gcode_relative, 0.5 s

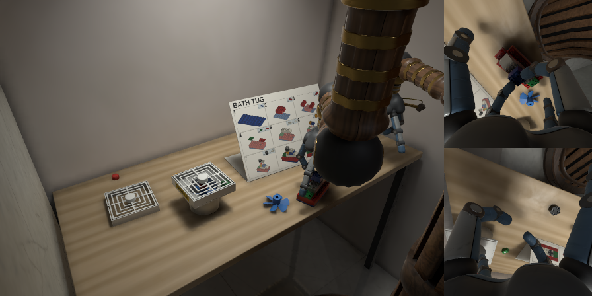R 391 -455 869, 0 0 -100, 45 89 0, 41, tips 0 -30 163, 146 0 158, 0 30 163, -143 0 160. L 369 -98 835, 0 0 -100, -95 -31 0, 24, tips 0 21 164, 117 0 176, 0 -22 164, -117 0 176. Base. Camera -142 609 1432, 73 -46 -51, -54 -84 -2

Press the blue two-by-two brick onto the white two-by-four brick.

T1 G91 G1 X0.0 Y0.0 Z0.0 A0.0 B0.0 C0.0 S41.5
T2 G91 G1 X1.2 Y-0.6 Z-7.1 A0.0 B0.0 C0.3 S9.5
T2 M100 (index) -1.3 0.0 0.7
